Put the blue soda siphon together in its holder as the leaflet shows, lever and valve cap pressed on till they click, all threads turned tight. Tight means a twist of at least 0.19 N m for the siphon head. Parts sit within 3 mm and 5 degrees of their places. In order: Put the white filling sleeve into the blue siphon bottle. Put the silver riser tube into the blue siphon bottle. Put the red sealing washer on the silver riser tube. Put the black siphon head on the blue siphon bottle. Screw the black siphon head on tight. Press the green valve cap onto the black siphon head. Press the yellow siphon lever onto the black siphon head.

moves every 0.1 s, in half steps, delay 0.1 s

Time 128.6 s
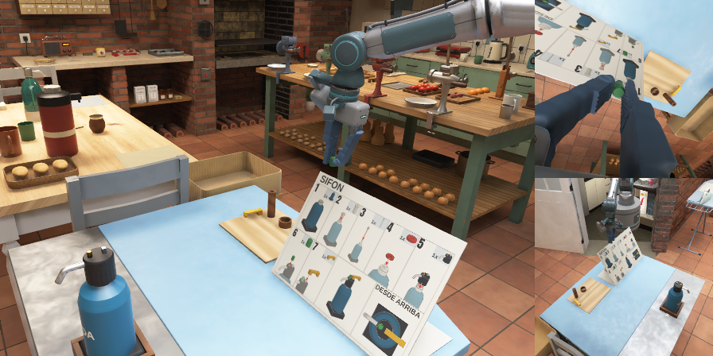C523 R539595484492599508432489572015e626508435

B506499499
B512499498
B520500497
B527500496
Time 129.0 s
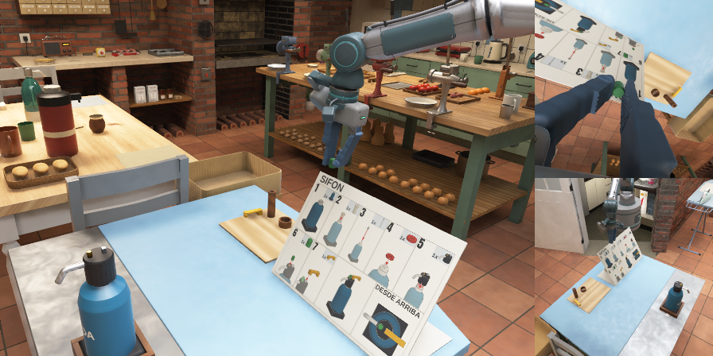C523 R537595482492599507432489572015e622508431

B533499496
B539499495
B545499494
B550499493
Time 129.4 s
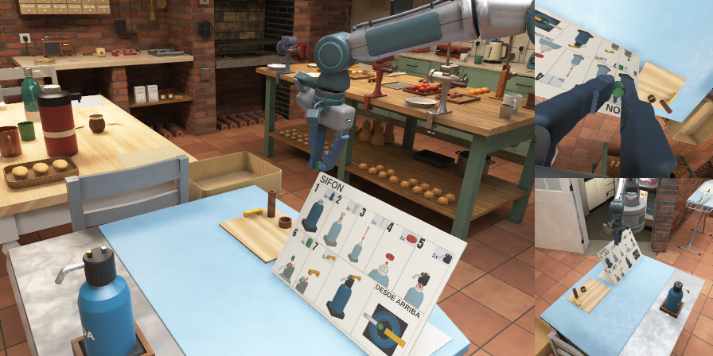C523 R527595475493599508433489573015e610508422

B555499493
B560499492
B564499492
B566499491
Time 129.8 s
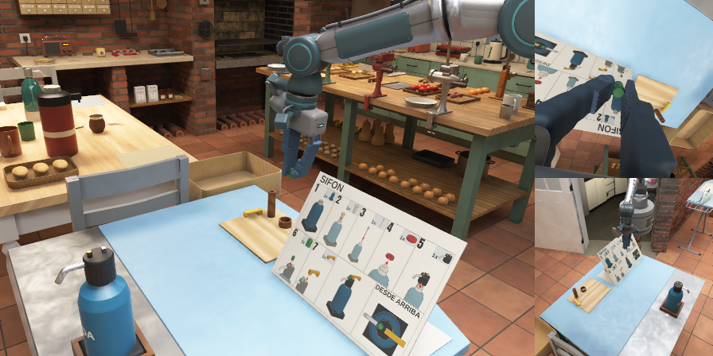C523 R510595463493599508435489575015e592508408

B569498491
B571498491
B572499490
B573499490
